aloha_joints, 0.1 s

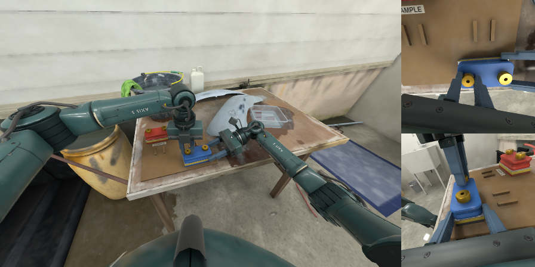R joints 41 27 -37 76 -68 83 -79, 477 -56 30, -23 92 -33, 97 25 0, 55. L joints 88 18 -86 91 -92 93 70, 457 25 67, 0 -1 -100, -5 -100 1, 23. Torso joints 245. Base. Camera 114 -5 433, 77 -4 -64, -5 -100 0
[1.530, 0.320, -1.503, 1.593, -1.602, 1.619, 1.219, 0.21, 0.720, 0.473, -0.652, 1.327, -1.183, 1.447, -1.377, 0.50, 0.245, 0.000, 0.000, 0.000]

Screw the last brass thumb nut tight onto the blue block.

[1.530, 0.324, -1.503, 1.598, -1.598, 1.615, 0.727, 0.09, 0.718, 0.475, -0.650, 1.327, -1.181, 1.444, -1.376, 0.36, 0.245, 0.000, 0.000, 0.000]
